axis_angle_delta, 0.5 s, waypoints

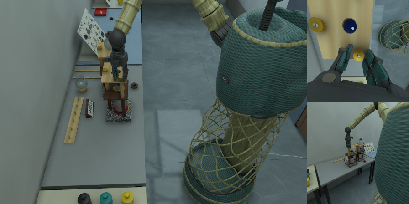R 666 -297 1094, 0 0 -100, -78 63 0, 39. Base. Camera 993 786 1972, -32 -65 -69, -91 42 2

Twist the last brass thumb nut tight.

position: -0.1 -0.1 0.1; rotation: -0.33 -0.55 0.77 0.2
base: 0.0 0.0 0.0
